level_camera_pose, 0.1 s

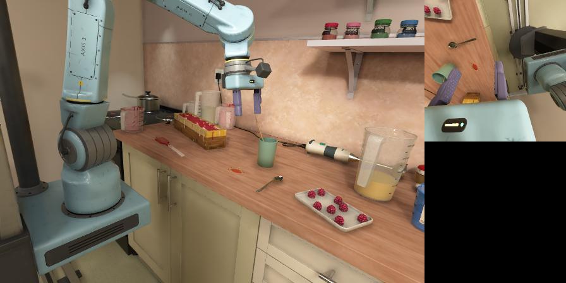R 75 107 588, 12 98 -16, -74 -2 -67, 66. Base. Camera 1269, 2 31 95, 100 -5 0
R519527397512598484426498433066 B500500500

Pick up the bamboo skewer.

R521528405521596480439497421031
